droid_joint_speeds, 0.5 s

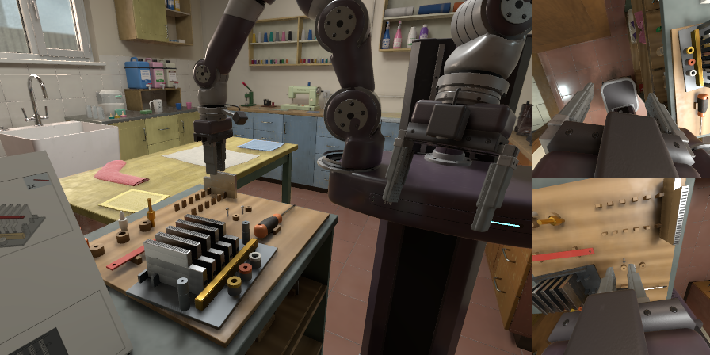R joints 83 12 17 116 1 34 5, 101 -509 143, 1 1 -100, -100 -1 -1, 24. L joints -50 -4 14 127 -17 28 40, 288 -39 214, 27 -11 -96, -40 -92 0, 94. Torso joints 732. Base. Camera 678 -71 365, -84 -43 -33, -46 89 1

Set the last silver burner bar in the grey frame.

[0.51, 0.36, -0.08, -0.44, -0.02, 0.16, -0.44, 0.74, 0.00, 0.00, 0.00, 0.00, 0.00, 0.00, 0.00, 0.00, 0.000, 0.000, 0.000, 0.000]
